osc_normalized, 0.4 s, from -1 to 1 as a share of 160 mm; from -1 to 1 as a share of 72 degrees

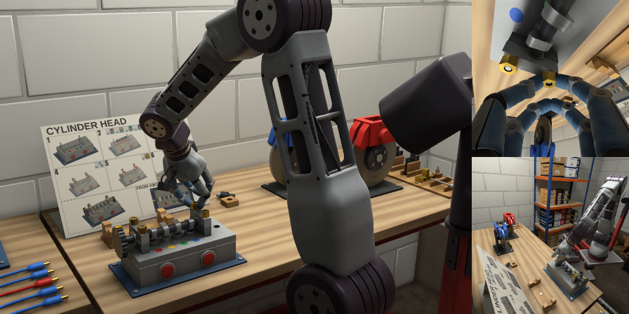R 513 -459 139, -27 -40 -88, 83 -56 0, 10, tips 18 -14 145, 18 12 146, -18 4 145, -18 -4 145. Base. Camera 550 650 591, -11 -95 -30, -99 12 -1

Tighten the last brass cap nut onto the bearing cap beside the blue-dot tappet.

[-0.037, 0.072, -0.007, 0.004, 0.003, -0.694, 1.00, 0.000, 0.000, 0.000, 0.000, 0.000, 0.000, 0.000, 0.000, 0.000, 0.000, 0.000, 0.000, 0.000, 0.000, 0.000]
